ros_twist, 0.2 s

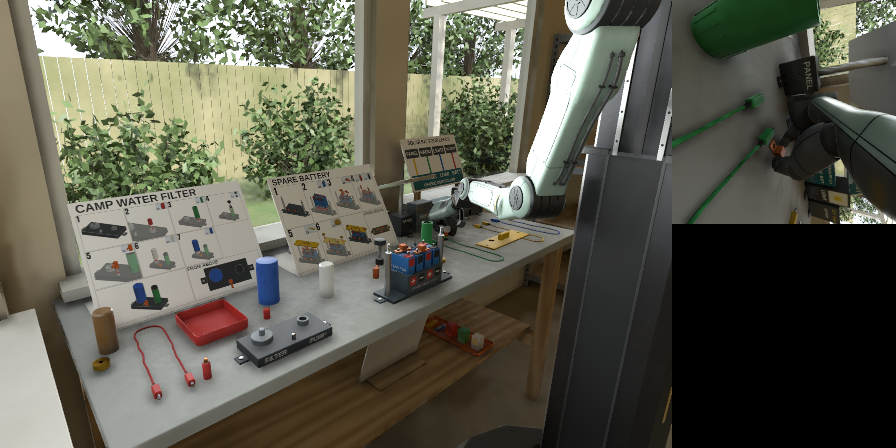R -88 -635 18, -53 -32 -79, 52 -85 0, 8, tips 19 38 149, 20 78 150, 8 53 89, -13 48 79. Base. Camera 813 566 481, -35 -89 -28, -93 36 -1

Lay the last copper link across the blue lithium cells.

twist: {linear: {x: 0.000, y: 0.000, z: 0.000}, angular: {x: 0.00, y: 0.00, z: 0.00}}
gripper: {position: 0.002}
thumb: {thumb_x: 0.000, thumb_y: 0.012, thumb_z: 0.000}
index: {index_x: 0.001, index_y: -0.012, index_z: 0.000}
middle: {middle_x: 0.000, middle_y: 0.000, middle_z: 0.000}
ring: {ring_x: 0.000, ring_y: 0.000, ring_z: 0.000}
cmd_vel: {linear: {x: 0.000, y: 0.000}, angular: {z: 0.00}}
